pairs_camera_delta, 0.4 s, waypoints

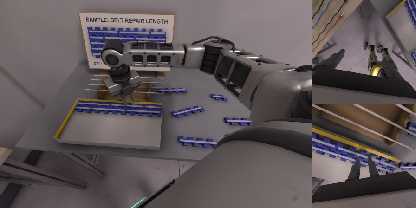R -110 -14 525, 4 62 78, 86 -41 29, 23. L -376 101 64, 0 63 78, 85 -41 33, 110. Base. Head -32 51. Camera 484, 0 -63 -78

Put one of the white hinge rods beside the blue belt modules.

R: position x=-29 y=-23 z=+17 rotation rx=+0.7 ry=-10.5 rz=-13.9 grip=-2 | L: position x=+0 y=+0 z=+0 | base forward=+0 left=+0 turn_left=+0.0 | head pan=+0.1 tilt=+0.0
